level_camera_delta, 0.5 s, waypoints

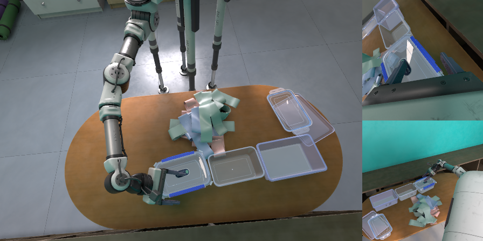R -61 735 86, 77 63 -2, -18 19 -96, 87. Camera 821, -6 90 44, 100 7 0

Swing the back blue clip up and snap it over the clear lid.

R498475496494498504523
